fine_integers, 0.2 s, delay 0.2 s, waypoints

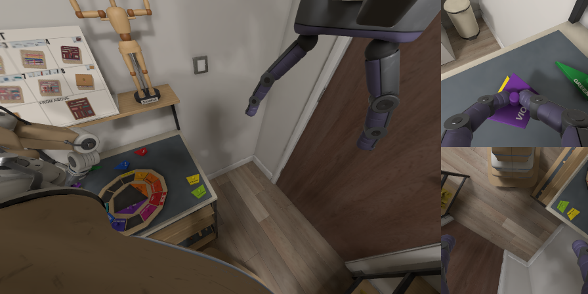R 284 24 530, -1 0 -100, 0 100 0, 126, tips 0 -74 146, 0 74 147. L 56 762 88, -37 62 -70, 86 52 1, 7, tips 0 12 145, 0 -11 146. Base. Camera 85 44 651, 61 33 -72, 48 -88 0
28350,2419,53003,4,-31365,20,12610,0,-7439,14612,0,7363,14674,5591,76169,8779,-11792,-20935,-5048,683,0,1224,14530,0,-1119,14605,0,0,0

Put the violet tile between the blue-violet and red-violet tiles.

28360,2401,53023,8,-31383,-14,12610,0,-7436,14613,0,7360,14675,6416,69280,8748,-10020,-21520,-4238,0,0,314,14127,0,401,13916,-2,4,1
